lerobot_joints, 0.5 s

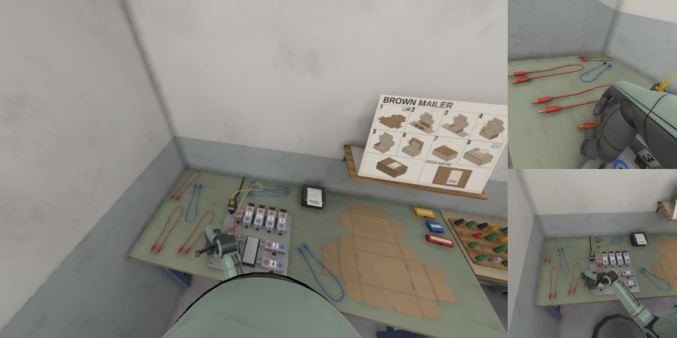R joints -26 -10 107 16 -59 6, 430 272 13, -13 31 -94, 92 39 0, 17, tips 22 31 128, 23 82 130, 8 52 89, -13 48 80. Torso joints 771. Base. Head 7 46. Camera 110 9 893, 69 8 -72, 11 -99 0
{"j1.pos": -26.3, "j2.pos": -10.4, "j3.pos": 107.4, "j4.pos": 16.0, "j5.pos": -58.6, "j6.pos": 6.4, "grip.pos": 15, "thumb_x.pos": 22.1, "thumb_y.pos": 30.8, "thumb_z.pos": 128.3, "index_x.pos": 22.7, "index_y.pos": 82.1, "index_z.pos": 130.5, "middle_x.pos": 7.9, "middle_y.pos": 52.2, "middle_z.pos": 89.5, "ring_x.pos": -13.2, "ring_y.pos": 48.2, "ring_z.pos": 79.7, "t1.pos": 771.3, "forward.pos": 0.0, "left.pos": 0.0, "turn_left.pos": 0.0, "pan.pos": 6.6, "tilt.pos": 45.9}

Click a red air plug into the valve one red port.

{"j1.pos": -26.4, "j2.pos": -10.4, "j3.pos": 104.8, "j4.pos": 16.2, "j5.pos": -56.2, "j6.pos": 5.7, "grip.pos": 15, "thumb_x.pos": 22.1, "thumb_y.pos": 31.1, "thumb_z.pos": 128.3, "index_x.pos": 22.5, "index_y.pos": 81.6, "index_z.pos": 130.4, "middle_x.pos": 7.9, "middle_y.pos": 52.2, "middle_z.pos": 89.1, "ring_x.pos": -13.1, "ring_y.pos": 48.2, "ring_z.pos": 79.8, "t1.pos": 771.3, "forward.pos": -0.1, "left.pos": 0.0, "turn_left.pos": 0.0, "pan.pos": 6.6, "tilt.pos": 46.0}
